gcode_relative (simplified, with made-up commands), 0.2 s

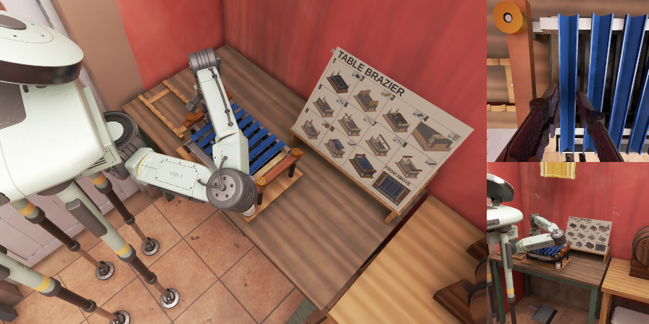R 532 61 155, 7 2 -100, 27 -96 0, 25. Base. Camera 281 -621 1022, 25 48 -84, 89 -46 0

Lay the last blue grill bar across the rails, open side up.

G91 G1 X0.9 Y-0.5 Z19.1 A0.0 B0.0 C0.0 S49.7
